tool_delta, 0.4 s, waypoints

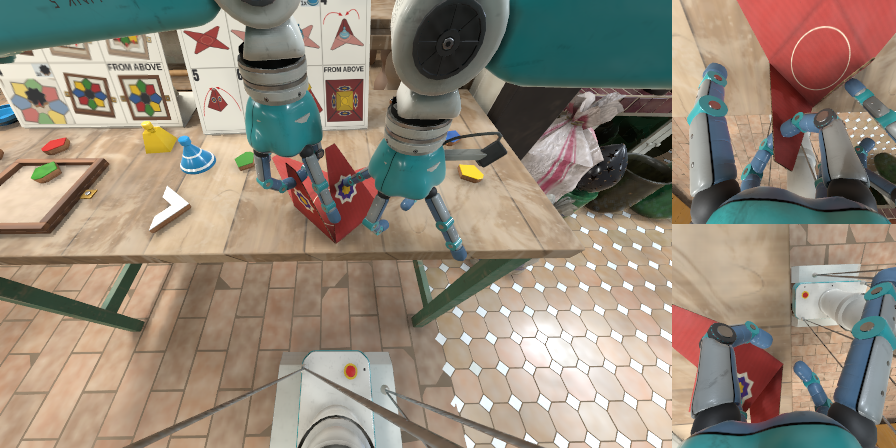R 85 264 196, 5 100 -5, -73 0 -68, 36, tips 0 -25 111, 96 0 109, 0 25 111, -95 0 109. L -58 231 232, -1 100 0, 73 1 69, 0, tips 0 5 110, 78 0 121, 0 -6 110, -81 0 120. Base. Head 0 55. Camera 1160, 0 82 57, 100 0 0

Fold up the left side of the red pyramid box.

R492500547500500500501t500499500i500500500m500501500r495500495 L500500503500500500500t500494496i498500501m500513490r496500497 B500500500 E500500
